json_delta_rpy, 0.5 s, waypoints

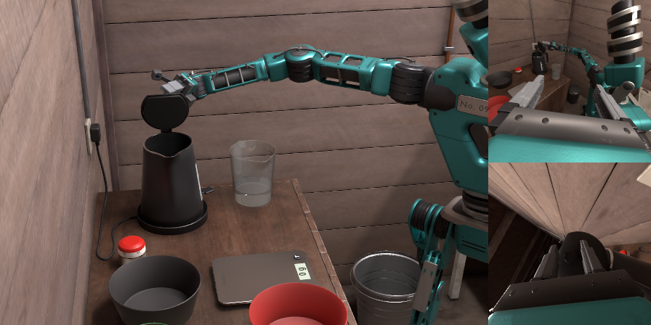R 453 -689 297, 93 29 23, 34 -47 -81, 42. L 303 109 525, -16 -95 -29, -99 17 -2, 94. Camera 1648 487 975, -70 -54 -46, -61 80 -1

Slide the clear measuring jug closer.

{"right": {"position": {"x": -54.5, "y": -1.5, "z": -26.5}, "rotation": {"roll": -6.2, "pitch": 3.1, "yaw": 3.2}, "grip": 0.49}, "left": {"position": {"x": -0.1, "y": 0.0, "z": -0.1}}}
